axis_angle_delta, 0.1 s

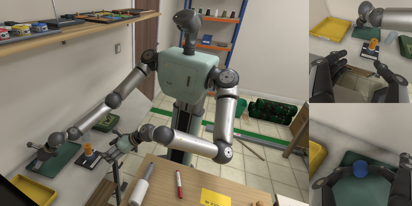R 781 -467 14, 37 -53 -77, -74 -67 11, 33, tips 0 -26 129, 23 95 136, 0 24 131, -23 96 135. L 581 -99 188, 37 -70 -61, -89 -47 1, 66, tips 0 42 145, 23 -41 146, 0 -41 146, -23 -41 146. Base. Camera 937 374 827, -70 -46 -54, -58 82 6

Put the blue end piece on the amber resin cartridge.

right position: 0.0 0.1 0.4; gripper: 1.8; thumb: 0.0 0.5 -0.2; index: 0.0 -0.7 0.4; middle: 0.0 -0.9 -0.4; ring: 0.0 -0.7 0.5
left position: 0.0 0.0 0.0; gripper: 6.6; thumb: 0.0 0.0 0.0; index: 0.0 0.0 0.0; middle: 0.0 0.0 0.0; ring: 0.0 0.0 0.0
base: 0.0 0.0 0.0
